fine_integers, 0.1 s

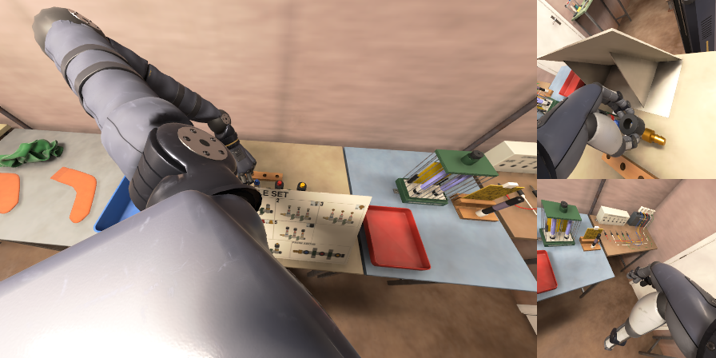R 476 -354 537, 0 0 -100, 100 0 0, 96, tips 15 -12 123, 21 106 124, 4 106 125, -13 107 122, -28 104 102. L 205 412 159, 0 0 -100, -12 99 0, 29, tips 15 -23 124, 24 -66 125, 6 -66 125, -10 -43 56, -22 -42 51. Base. Head 57 58. Camera 88 58 734, 29 44 -85, 83 -55 0
47559,-35389,53747,-22207,-22218,6,9600,1493,-1205,12306,2111,10566,12424,395,10633,12532,-1255,10669,12162,-2815,10436,10223,20464,41163,15882,-1857,31328,14,2864,1464,-2269,12427,2386,-6639,12544,648,-6627,12495,-1014,-4307,5586,-2189,-4166,5110,0,0,0,9871,10133

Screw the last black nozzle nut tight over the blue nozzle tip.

47553,-35417,53742,-22203,-22216,1,9600,1492,-1200,12307,2112,10562,12425,393,10631,12533,-1256,10666,12164,-2816,10434,10224,23890,39630,17972,-3494,31190,16,1411,1568,-3476,12126,2254,-5868,12358,644,-6127,12295,-1027,-4357,5559,-2130,-4099,5124,3,1,-2,9865,10131
